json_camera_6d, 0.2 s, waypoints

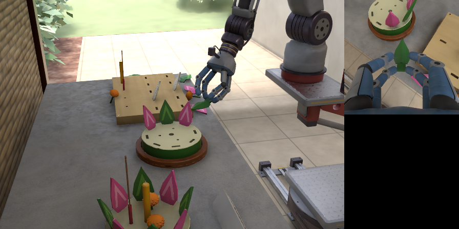R 117 -63 1223, -42 90 -7, -72 -29 63, 31, tips 18 -24 147, 18 23 146, -18 15 145, -18 -18 146. Base. Camera 1379, -2 -90 -43
{"arm": {"position": [0.117, -0.063, 1.223], "rotation": [-0.551, -0.319, -0.771, -0.719, -0.287, 0.633], "gripper": 0.031, "thumb": [0.018, -0.024, 0.147], "index": [0.018, 0.023, 0.146], "middle": [-0.018, 0.015, 0.145], "ring": [-0.018, -0.018, 0.146]}, "base": [0.000, 0.000, 0.000]}

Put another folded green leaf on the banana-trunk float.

{"arm": {"position": [0.118, -0.096, 1.202], "rotation": [-0.546, -0.309, -0.779, -0.725, -0.291, 0.624], "gripper": 0.031, "thumb": [0.018, -0.024, 0.147], "index": [0.018, 0.023, 0.146], "middle": [-0.017, 0.006, 0.142], "ring": [-0.019, -0.008, 0.143]}, "base": [0.000, -0.001, 0.000]}
